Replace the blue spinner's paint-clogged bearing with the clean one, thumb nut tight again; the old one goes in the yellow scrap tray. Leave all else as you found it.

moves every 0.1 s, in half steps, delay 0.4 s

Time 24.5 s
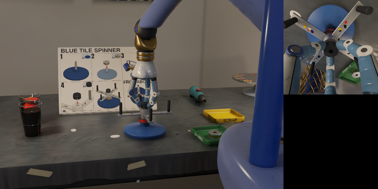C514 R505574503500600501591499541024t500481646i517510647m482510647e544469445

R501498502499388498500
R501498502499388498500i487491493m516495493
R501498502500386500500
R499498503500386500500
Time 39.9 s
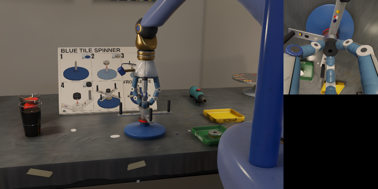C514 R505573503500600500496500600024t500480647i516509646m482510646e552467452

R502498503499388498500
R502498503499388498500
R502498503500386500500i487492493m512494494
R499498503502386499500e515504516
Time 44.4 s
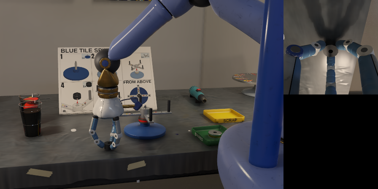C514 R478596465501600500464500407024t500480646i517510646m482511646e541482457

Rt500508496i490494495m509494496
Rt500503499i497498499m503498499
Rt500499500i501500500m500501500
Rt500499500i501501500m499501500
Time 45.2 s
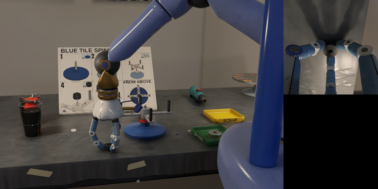C514 R478596465501600500459500409027t500479647i518510647m481511647e540482457

R500438500t500493500i507504500
R501418502
R504404507t500498500
R515402519
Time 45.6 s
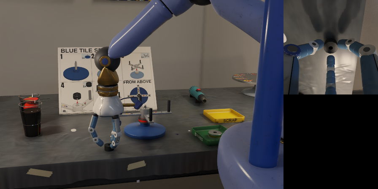C514 R478593465501600500459500409035t500475647i521512647m477513647e541481457

R528410539
R545436562
R557462580
R563484590
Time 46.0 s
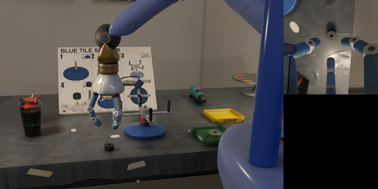C514 R478575466500600500459500409047t500469647i527516647m473516647e547473455

R564496592
R561500587
R558500582
R550502570
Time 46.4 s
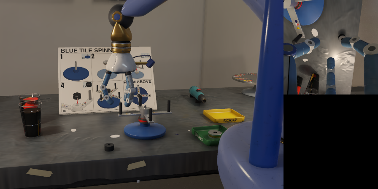C514 R488563480500600500459500409047t500469647i527516647m473516647e557466456

R538504554
R523512532
R511518517
R504514507
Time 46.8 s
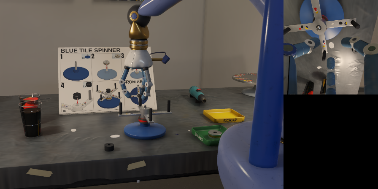C514 R502563499500600499459499409047t500469647i527516647m473516647e567466464

hold
hold
hold
R500516500e492502498
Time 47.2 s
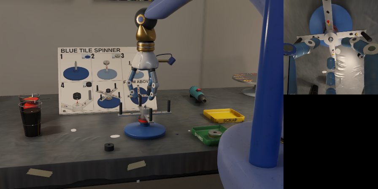C514 R505566503501600499459500409047t500469647i527516647m473516647e568467466

R502532499
R501544497
R499548498
R500540500
R500526500
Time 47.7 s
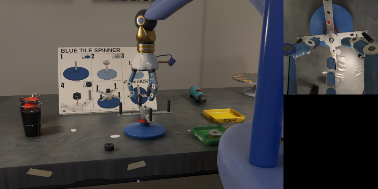C514 R505568503500600500459500409047t500469647i527516647m473516647e566468466

R502512499
hold
hold
hold
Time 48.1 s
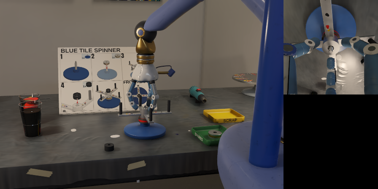C514 R505577503501600499459500409047t500469647i527516647m473516647e564471468

Rt500505500i496498500m504497500
R500500500
Rt500505500i496498500m504497500
Rt500505500i496497500m505497500
Rt500505500i496497500m505498500
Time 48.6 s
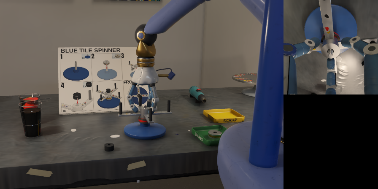C514 R505578503500600500459500409045t500470647i527515647m474515647e564471468

Rt500505500i496497500m505498500
Rt500501500i499500500m502499500
Rt500508497i490495496m510494495
Rt500515493i482489490m519489489
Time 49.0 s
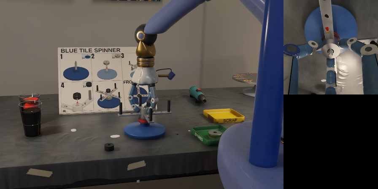C514 R505578503500600500459500409034t500475647i522513647m478512647e564472469

Rt500520490i476486486m525485485
R500494500
R500486500t500516492i479489489m520487489
R500476500t500513495i483491492m516489492
R500464500
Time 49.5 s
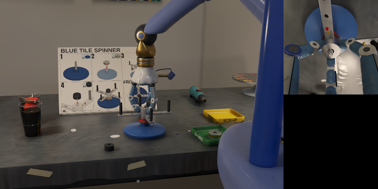C514 R505578503501600500459500409030t500478647i520511646m480512646e564472469

R500452500t500513494
R502440499t500515493i482490491m518489490
R491438497t500517492i480489489m520488489
R472448494t500518491i478488487m522486487
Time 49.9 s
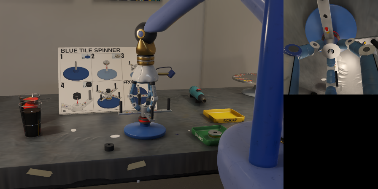C514 R505576503501600500459500409030t500478646i520511646m480512646e565471468

R446468490t500519491i477487486m523485486
R419490486
R402504480i477487487
R398508478
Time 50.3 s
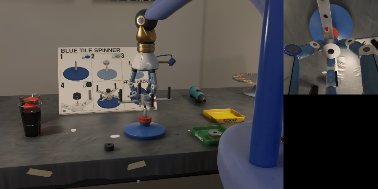C514 R504565503500600500459500409030t500478646i520511646m480512646e567466465

R399506480
R400506479
R400512479
R402524480
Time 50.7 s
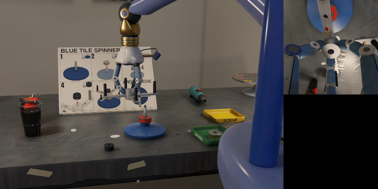C514 R489562500501600499459500409029t500478646i519511646m480511646e558473465

R418546484
R446572490
R471586495
R486588500
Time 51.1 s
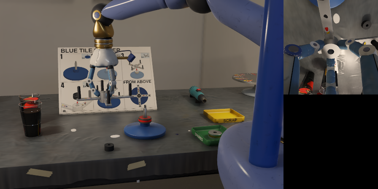C514 R468563496501600499459500409029t500478646i519511646m480511646e541488463

R494578502
R499562503
R501544502
R501528502
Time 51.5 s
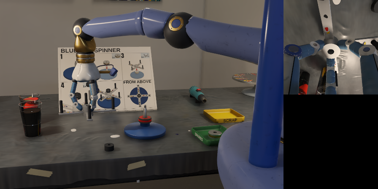C514 R456577494501600499459500409029t500478646i519511646m480511646e528511458

R498512501
hold
R500500500
hold
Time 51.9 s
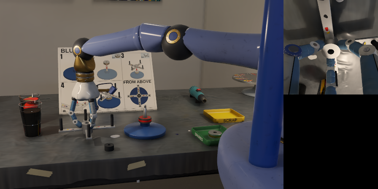C514 R456592494501600499459500409029t500478646i519511646m480511646e527518458

hold
Rt500510496i488493494m513492494
Rt500500501i499500500m500500501
Rt500499500i501500500m499500500
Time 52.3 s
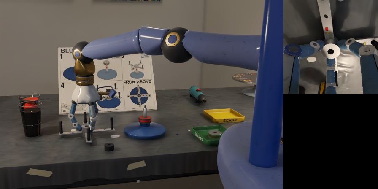C514 R455593494501600500459500409029t500478646i519511646m480511646e527519458

R502498499t500499500i501501500m499501500
R502488499t500498499i501501499m499501499
R500474500t500498499i502501499m498501499
R500454500t500492499i507504500m492504499
R503440501t500489500i509505501m490505500
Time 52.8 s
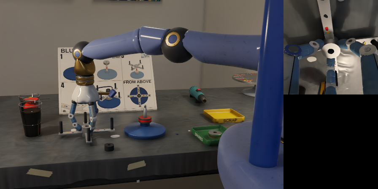C514 R455593494501600500459500409033t500476647i521512647m479512647e527519458

R513422501
R525416505m496502500
R553426511i502501500m499501500
R579448515
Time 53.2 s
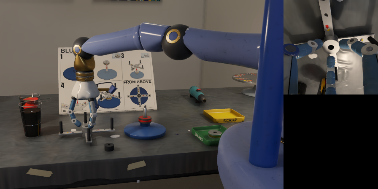C514 R455586494501600500459500409044t500470646i525515646m474515646e528514458

R600470518
R606486520
R607494521
R607494521
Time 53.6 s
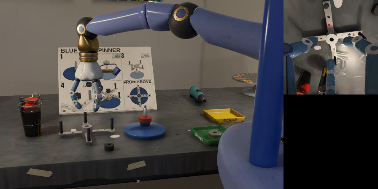C514 R463571496500600500459500409056t500464646i531518647m468518646e538492462

R601494520
R593496518
R576508515
R557520511
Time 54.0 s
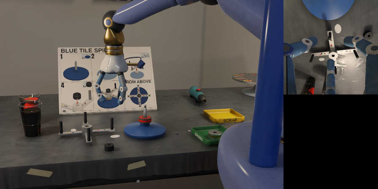C514 R484568499500600500459500409057t500464646i531518647m469518646e555475465

R530526506
R512524504
R503514501
hold
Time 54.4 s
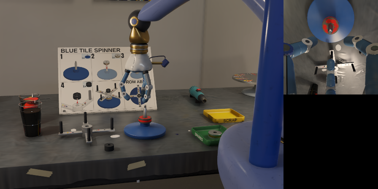C514 R501568502500600500459500409057t500464646i531518647m469518646e564469466

R500500500
hold
R500502500
R500510500
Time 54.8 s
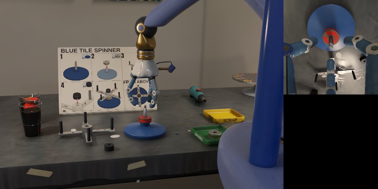C514 R505572503500600500459500409057t500464646i531518647m469518646e566469467

R500522500
R500536500
R502546499
R500546500
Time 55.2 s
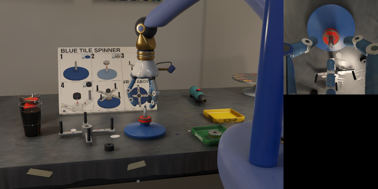C514 R505573503500600500459500409057t500464646i531518647m469518646e566469467

R500540500
R500528500
R502518499
hold
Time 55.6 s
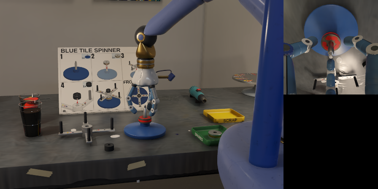C514 R505582503501600499459500409057t500464646i531518647m469518646e563473470

R500502500
hold
hold
Rt500504500i496497500m504498500
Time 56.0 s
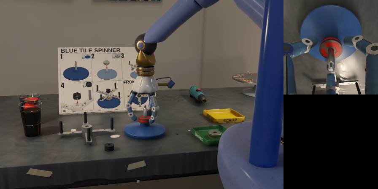C514 R505586503501600499459500409057t500464646i531518647m469518646e562475471

hold
Rt500504500i496498500m504498500
Rt500504500i496498500m504498500
Rt500504500i496498500m504498500
Rt500504500i496498500m504498500
Rt500504500i500500499m499500500
